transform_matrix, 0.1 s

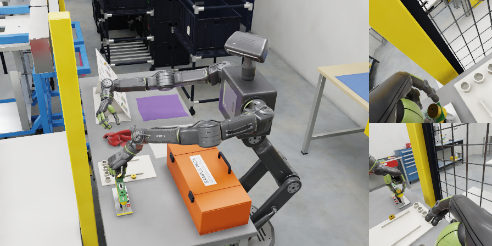R 637 -136 142, -39 64 -66, 79 60 12, 40, tips 15 19 125, 24 74 125, 7 74 125, -10 40 66, -22 39 59. L 657 184 95, -1 -1 -100, -100 -3 1, 11, tips 4 -28 125, 27 -64 126, 7 -45 69, -10 -42 62, -21 -41 56. Base. Camera 758 1541 1257, -23 -80 -55, -97 25 3
right matrix: -0.476 0.789 -0.389 0.637 0.479 0.603 0.638 -0.136 0.738 0.118 -0.665 0.142; gripper: 0.040; thumb: 0.015 0.019 0.125; index: 0.024 0.074 0.125; middle: 0.007 0.074 0.125; ring: -0.010 0.040 0.066; little: -0.022 0.039 0.059
left matrix: 0.032 -0.999 -0.006 0.657 -0.999 -0.032 -0.009 0.184 0.009 0.006 -1.000 0.095; gripper: 0.011; thumb: 0.004 -0.028 0.125; index: 0.027 -0.064 0.126; middle: 0.007 -0.045 0.069; ring: -0.010 -0.042 0.062; little: -0.021 -0.041 0.056
base: 0.000 0.000 0.000

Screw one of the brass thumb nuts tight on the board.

right matrix: -0.476 0.789 -0.389 0.637 0.479 0.603 0.638 -0.137 0.738 0.117 -0.665 0.142; middle: 0.007 0.074 0.126; ring: -0.010 0.040 0.065; little: -0.021 0.039 0.059
left matrix: 0.032 -0.999 -0.005 0.657 -0.999 -0.032 -0.009 0.184 0.009 0.005 -1.000 0.096; gripper: 0.017; thumb: 0.016 -0.025 0.124; index: 0.016 -0.066 0.125; little: -0.021 -0.041 0.055
